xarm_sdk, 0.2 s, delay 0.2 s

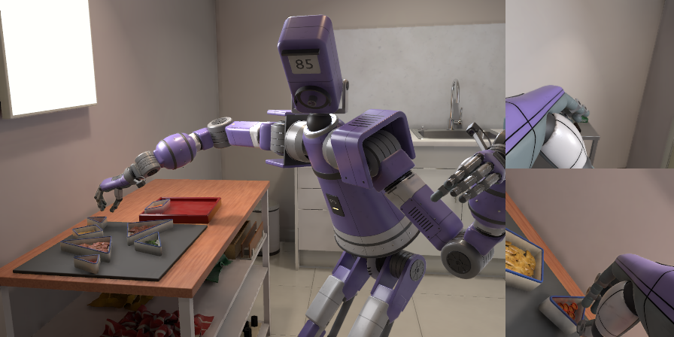R 528 -639 81, 12 -35 -93, 86 -44 28, 16, tips 15 31 124, 21 63 125, 5 62 125, -13 63 122. L 235 517 323, 78 -32 -54, -57 -71 -41, 96, tips 15 12 123, 21 -106 124, 4 -106 125, -13 -107 122. Base. Camera 991 1087 550, -52 -83 -20, -85 53 -3
right.set_servo_cartesian([527.5, -639.3, 80.6, 163.5, 14.0, 58.9])
right.set_gripper_position(145)
right.move_thumb(14.7, 31.1, 124.3)
right.move_index(21.0, 62.6, 125.2)
right.move_middle(4.5, 62.3, 125.1)
right.move_ring(-12.7, 63.0, 121.6)
left.set_servo_cartesian([235.4, 517.0, 322.6, -143.2, -47.4, -67.6])
left.set_gripper_position(850)
left.move_thumb(15.0, 12.0, 123.1)
left.move_index(21.1, -105.6, 124.2)
left.move_middle(4.0, -106.2, 125.3)
left.move_ring(-12.6, -106.9, 121.5)
base.move(0.0, 0.0, 0.0)

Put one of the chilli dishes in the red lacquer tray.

right.set_servo_cartesian([543.6, -635.5, 75.2, 163.2, 14.1, 58.9])
right.set_gripper_position(149)
right.move_thumb(14.7, 31.2, 124.3)
right.move_index(21.0, 62.4, 124.8)
right.move_middle(4.5, 62.2, 125.1)
right.move_ring(-12.7, 63.1, 121.5)
left.set_servo_cartesian([235.1, 517.0, 322.6, -143.2, -47.4, -67.6])
base.move(0.0, 0.1, 0.0)
